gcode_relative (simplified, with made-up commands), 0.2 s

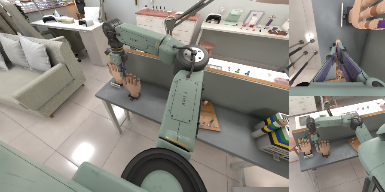R 671 342 170, 0 0 -100, 100 -9 0, 1. Base. Camera 229 28 566, 62 23 -75, 35 -93 0

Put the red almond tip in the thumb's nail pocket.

G91 G1 X-0.4 Y0.3 Z-4.9 A0.0 B0.0 C0.0 S0.0
